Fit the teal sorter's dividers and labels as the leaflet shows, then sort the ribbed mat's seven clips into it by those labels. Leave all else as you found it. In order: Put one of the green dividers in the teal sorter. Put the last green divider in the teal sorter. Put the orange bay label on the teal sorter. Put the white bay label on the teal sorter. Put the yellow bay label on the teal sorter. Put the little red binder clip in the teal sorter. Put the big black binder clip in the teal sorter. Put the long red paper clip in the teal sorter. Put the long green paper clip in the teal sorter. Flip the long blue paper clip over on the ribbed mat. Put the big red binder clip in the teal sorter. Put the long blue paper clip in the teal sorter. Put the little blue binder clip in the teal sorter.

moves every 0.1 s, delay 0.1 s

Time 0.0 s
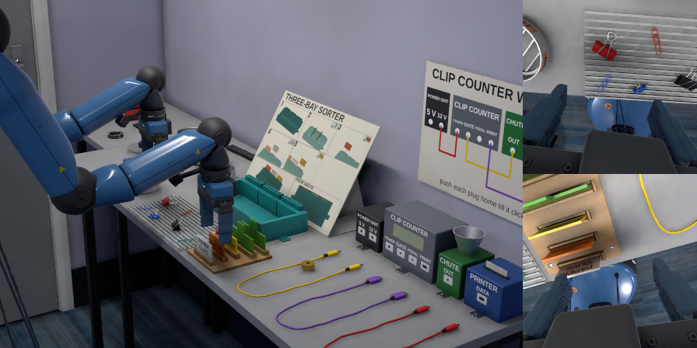C519 R476681667500600500543500410094e408640628 L431673754500600500543500410094e362640722

hold
R500497500 L500497500
R500490500e500491500 L500490500e500491500
R500483500e500482500 L500482500e500482500
R499480500e499479500 L500480500e499479500
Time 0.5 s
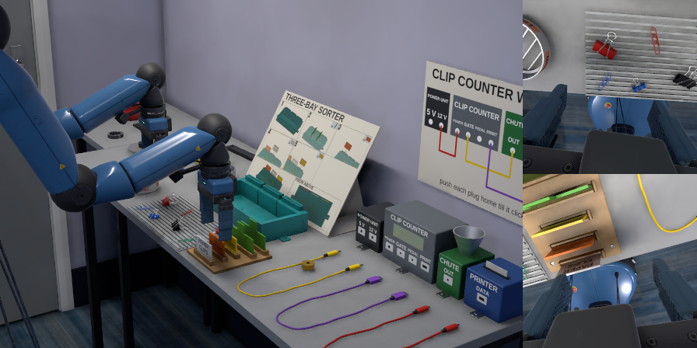C519 R476677667500600500543500410094e408636628 L431669754500600500543500410094e362636722

R499483499e499482500 L499484499e499482500
R500490500e500489500 L499490500e499489500
L500497500
R500500500
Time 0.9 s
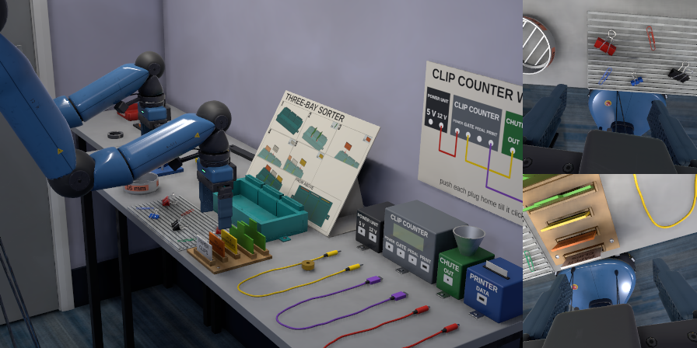C519 R476672667500600500543500410094e408630628 L431664754500600500543500410094e362631722

hold
hold
R497499498500500499500 L499500499500502500460
R486499489502500495500 L500503493500513500460
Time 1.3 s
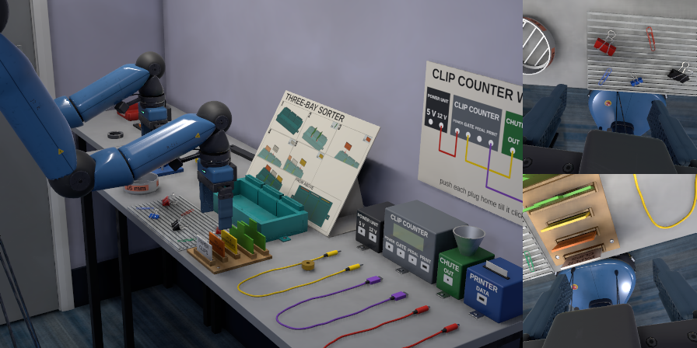C519 R475672666501600500543500410094e407631628 L431664754500600500542500409094e362631722

R473500479505500491500 L501507486500525500460
R462500469506500488500 L501510480500533500460
R454499464506500488500 L501511477500538500460
R450499461504500493500 L501512476500540500460
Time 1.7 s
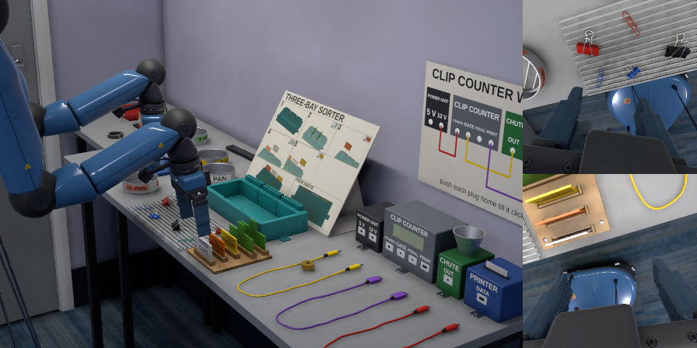C519 R460672654517598508543500410094e383638614 L432669746500600500495500400054e360632719

R449500461 L501513477500540500466
R450500462 L502513478500540500500
R451500463499500500500 L502513479500539500500
R458500468 L502511481500534500500
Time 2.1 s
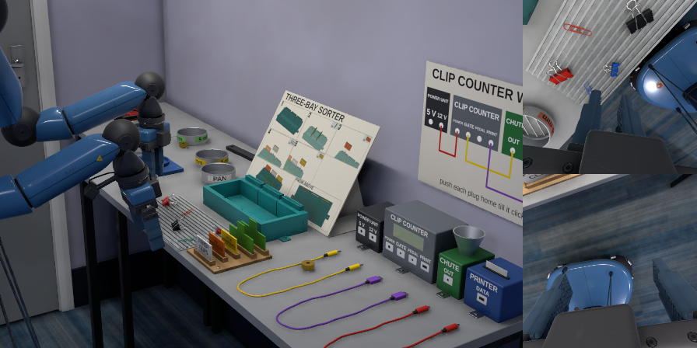C519 R438672637519598509544500410094e355636601 L432675736500600500438500421020e357633715

R467500474 L501508485500527499500
R482500486 L500504492499515499500
L500501498499505500500
hold
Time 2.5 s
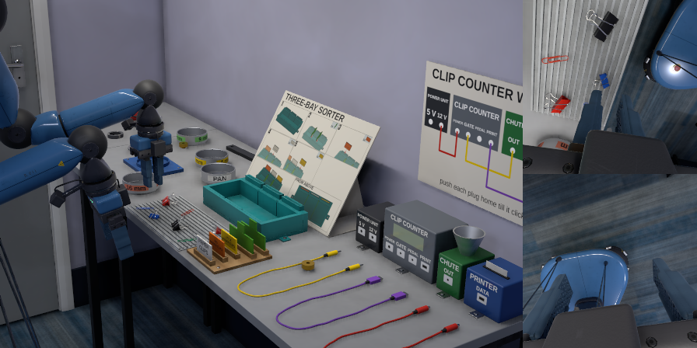C519 R428671630519598509544500410094e344632599 L432677732500600500420500440020e356634714

R501501500
L501500500
hold
hold
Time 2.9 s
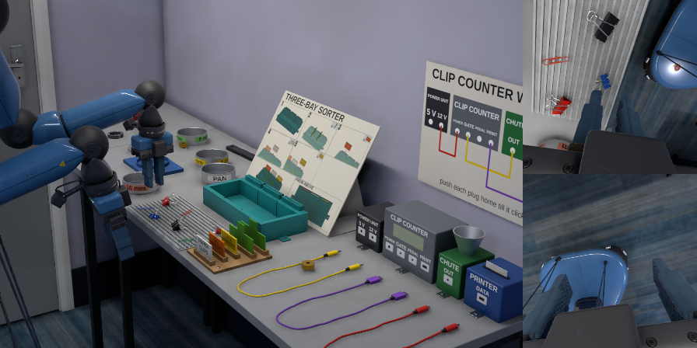C519 R429672630519598509543500410094e344632599 L433677732500600500420500440020e357634714

R499500499
hold
L500500500
hold
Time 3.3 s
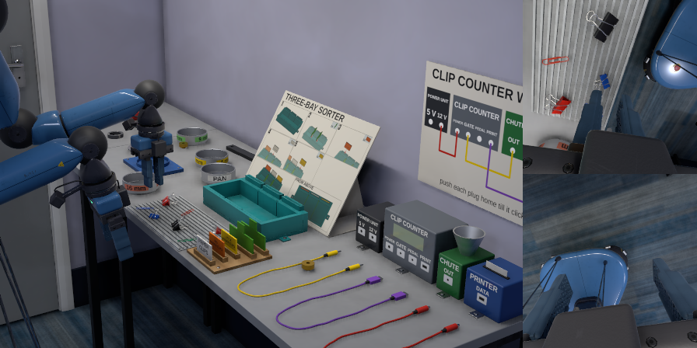C519 R428672630519598509543500410094e344632599 L433677732500600500420500440020e357634714

R500499500
B502498500
B506493498
B513486496
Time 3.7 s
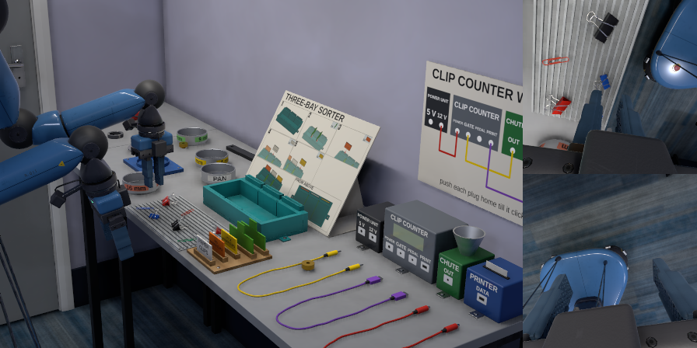C519 R429671629519598509543500410094e345632598 L434677731500600500420500440020e358634713

B520479494
B526472492
B530467491
B533463491
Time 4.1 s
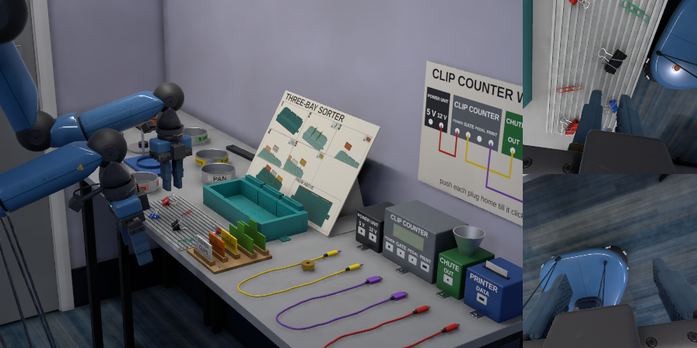C519 R444672621519598508541500409094e359632592 L451677723500600500418500442020e375634706

B535461490
B536460489
B535461489
B533463490
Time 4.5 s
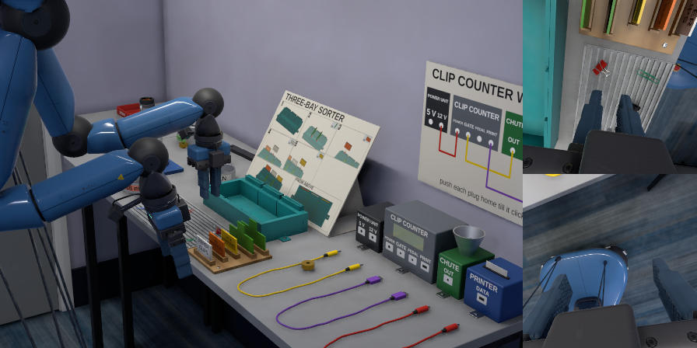C519 R465672608519598508538500408094e379632582 L476677710500600500417500445020e398634696

B530467491
B526472492
B521478494
B514485496
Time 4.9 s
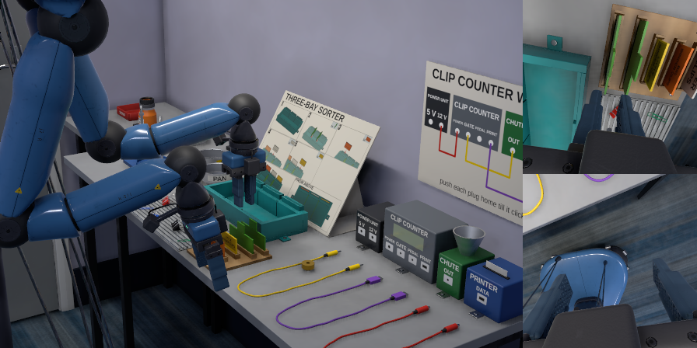C519 R481672598519598508536500407094e394632574 L494677699500600500415500447020e416634688

B507492498
hold
hold
hold
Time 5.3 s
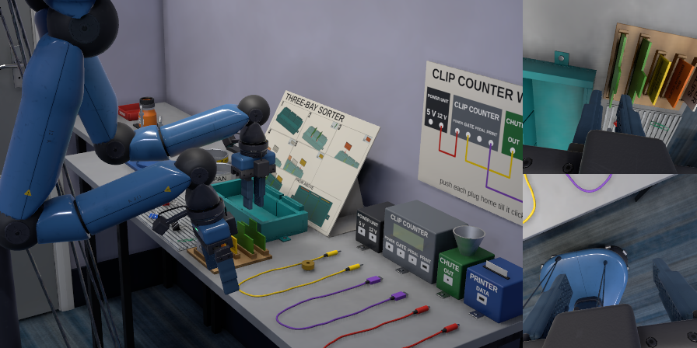C519 R483672596519598507536500407094e396632573 L496677698500600500415500447020e418634686

hold
hold
hold
hold
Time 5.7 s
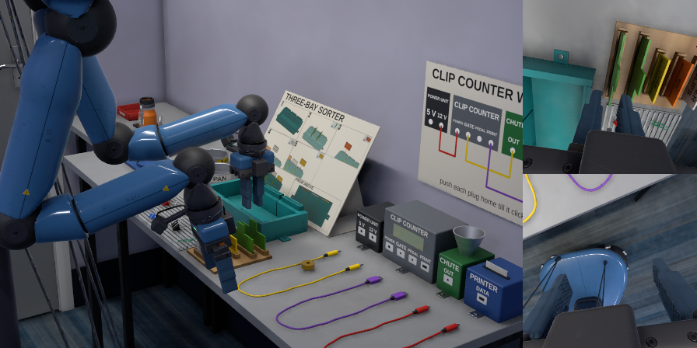C519 R483672596519598507536500407094e396632573 L496677698500600500415500447020e418634686

hold
hold
L500511493
L500523487
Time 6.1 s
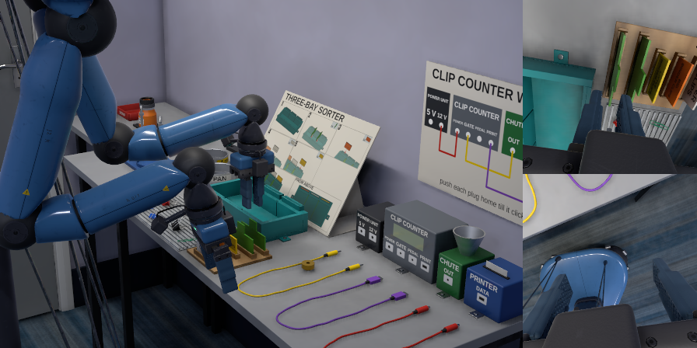C519 R482672597520598507536500407094e396632573 L496679697500600500415500447020e418634686

L500529490
L500531497
L500528500
L499521500
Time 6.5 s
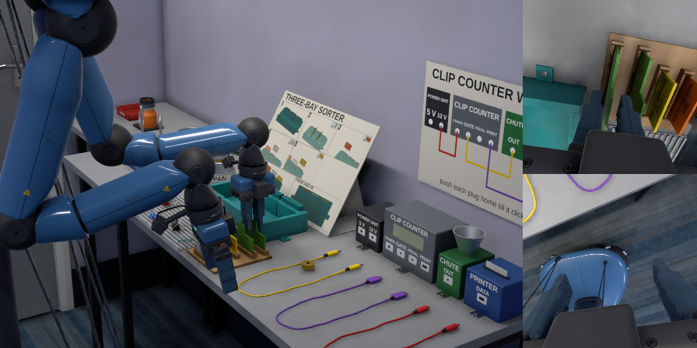C519 R483672596520598507536500407094e396632573 L496692694500600500415500447020e417634685

L500511500
hold
hold
L499499500500500500480
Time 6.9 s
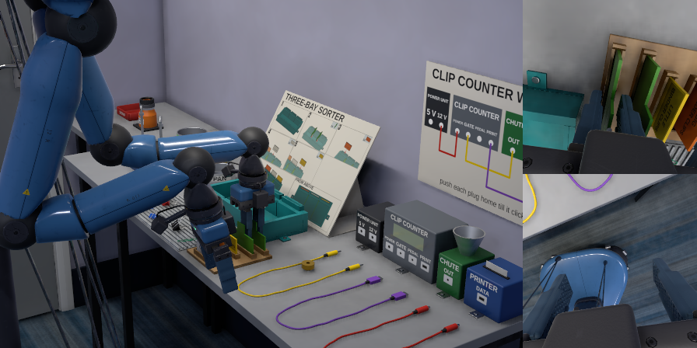C519 R483672596520598507536500407094e396632573 L496695694500600500415500447020e417634685

hold
L500500500
hold
hold
hold
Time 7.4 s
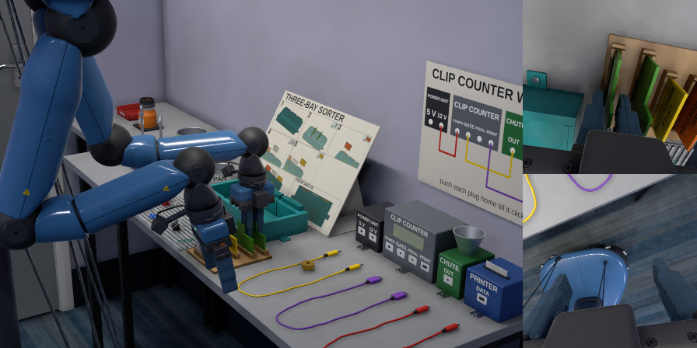C519 R483672596520598507536500407094e396632573 L496695694500600500415500447007e417634685

hold
hold
L500487500
L500473500
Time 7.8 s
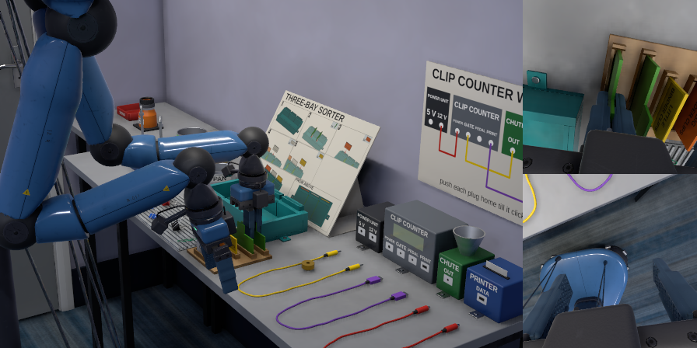C519 R483672596519598507536500407094e396632573 L496693694500600500415500447006e417634685

L499461500
L499457501500499500500
L499468507500492500500
L498483516500483501500
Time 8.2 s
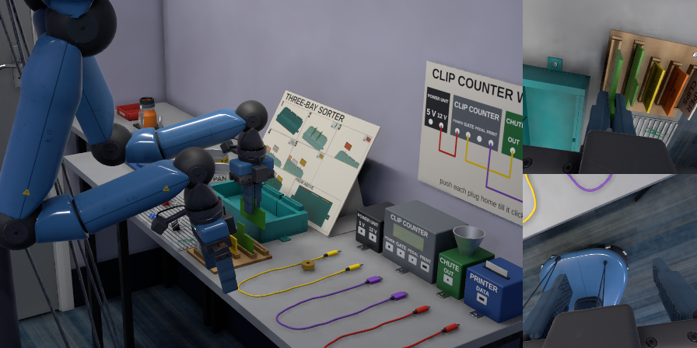C519 R483672596520598507536500407094e396632573 L495677696501600500418500443006e417634686

L497493530500474501500
L495498542500467500500
L493500547500463500500
L493500548500462500500
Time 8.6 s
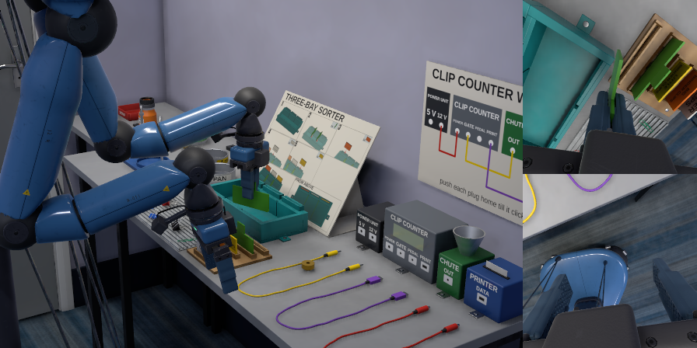C519 R483672596520598507536500407094e396632573 L493675712500600499454499411006e418634690

L493500548501463500500
L493500548501463500500
L494500548501462500500
L494500548500463500500
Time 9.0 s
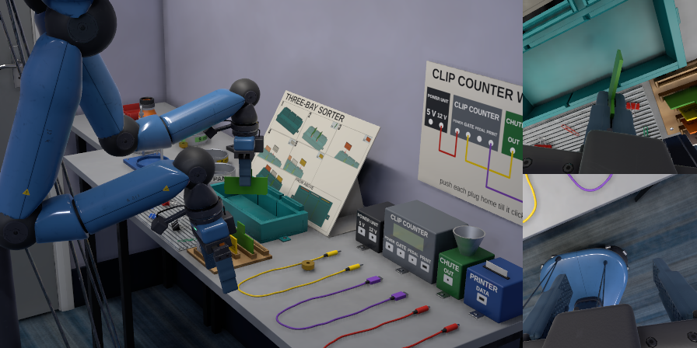C519 R483672596520598507536500407094e396632573 L490675734500600500511500401006e421632698

L494501544500466500500
L494504538501470500500
L496512525501481500500
L498518512500493500500
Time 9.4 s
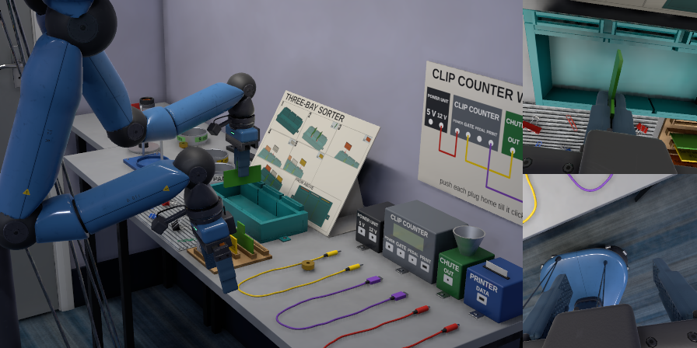C519 R483672597520598507536500407094e396632573 L488678751500600500552500415006e423629705

L499513503
L500504500
hold
hold
L500507499
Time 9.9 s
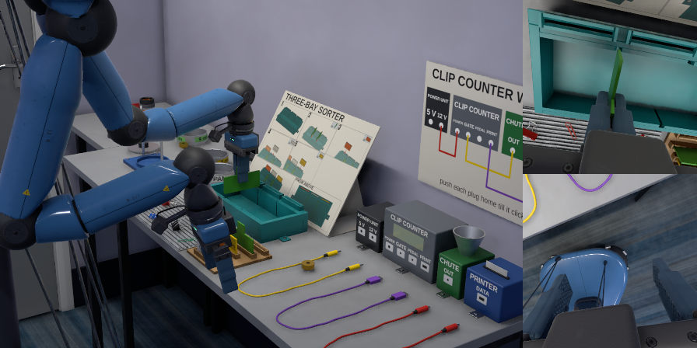C519 R483672596520598507536500407094e396632573 L488681752500600500553500415006e423629705

L500514498500500501500
L499521499
L500524500
L500523500
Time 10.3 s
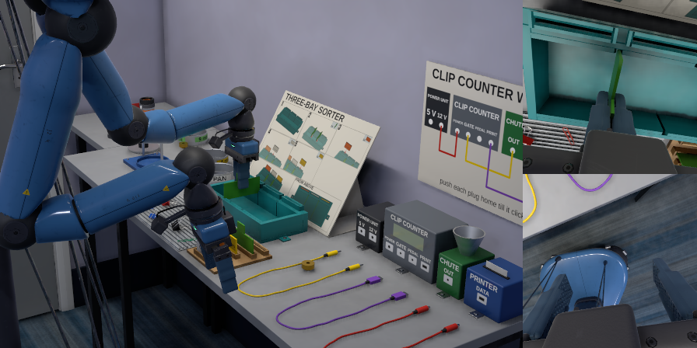C519 R483672596520598507536500407094e396632573 L488689751499600500553500415006e423629705

L500519500
L499510500
hold
hold
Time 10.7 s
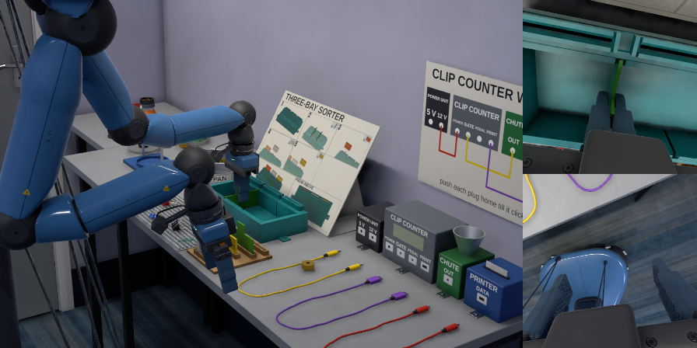C519 R483672596520598507536500407094e396632573 L488695751500600500553500415006e423629705

hold
L500502500500500500510
L500502500500500500508
hold
hold
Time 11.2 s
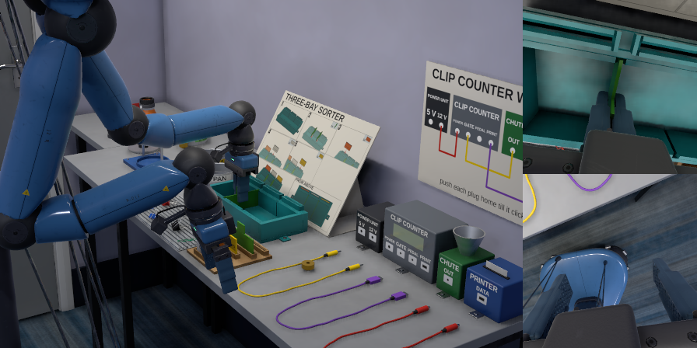C519 R482672596520598507536500407094e396632573 L488695751500600500553500415006e423629705

hold
hold
hold
hold
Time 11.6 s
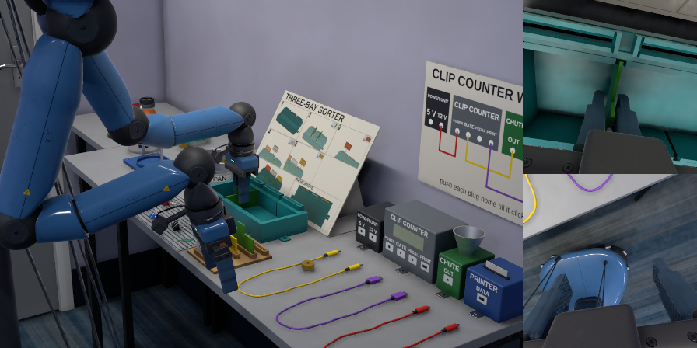C519 R483672597519598507536500407094e396632573 L488696751499600500553500415014e423629705

hold
L501477500
L501458499500501500500
L501464492500509500500
